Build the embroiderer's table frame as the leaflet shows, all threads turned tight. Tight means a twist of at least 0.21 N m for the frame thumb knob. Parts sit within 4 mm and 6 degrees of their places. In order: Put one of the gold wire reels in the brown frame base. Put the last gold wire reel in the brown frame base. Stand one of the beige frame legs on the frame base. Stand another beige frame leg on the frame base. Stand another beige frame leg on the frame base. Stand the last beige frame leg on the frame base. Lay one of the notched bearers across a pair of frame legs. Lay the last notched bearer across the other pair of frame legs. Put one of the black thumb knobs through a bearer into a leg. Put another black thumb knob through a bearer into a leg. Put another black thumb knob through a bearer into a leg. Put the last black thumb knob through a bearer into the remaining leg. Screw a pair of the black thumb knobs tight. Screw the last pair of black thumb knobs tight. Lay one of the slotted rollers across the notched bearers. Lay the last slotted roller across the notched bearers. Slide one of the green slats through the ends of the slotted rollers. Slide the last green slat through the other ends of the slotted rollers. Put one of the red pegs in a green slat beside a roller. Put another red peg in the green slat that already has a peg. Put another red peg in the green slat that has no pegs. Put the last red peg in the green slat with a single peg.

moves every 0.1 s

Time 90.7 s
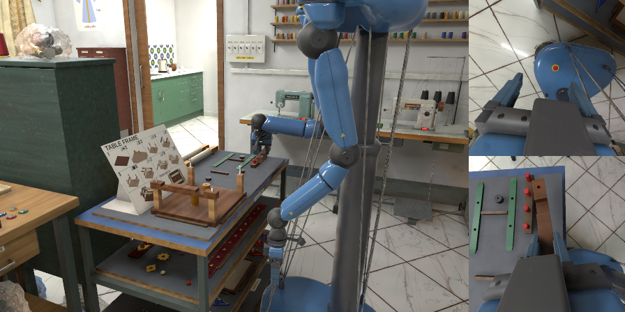C517 R530633689514581556598497480027e597586628 L532706535500600500515500599094e583586527

R457473467491471500500
R456477460492468501500
R458481455494467502500
R462484450497466503500
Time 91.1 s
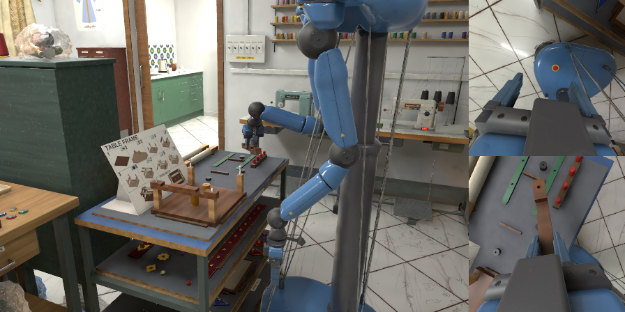C517 R514623675492587549598498521027e597586635 L532706535500600500515500599094e583586527

R466486447499466504500
R472488444501466505500
R477489443503467506500
R483492446504471506500
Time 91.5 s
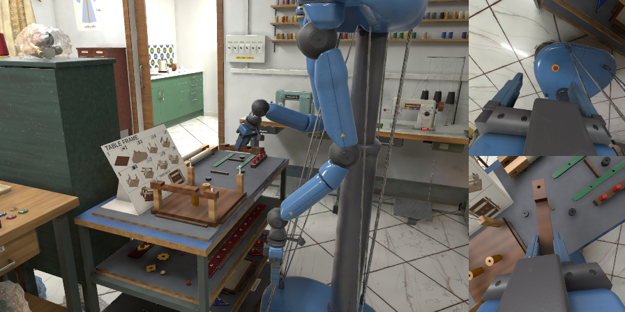C517 R500617651464585538575502567027e598586644 L532706535500600500515500599094e583586527

R488494451505475506500
R493498458505479506500
R496502467505484505500
R498505479503490503500
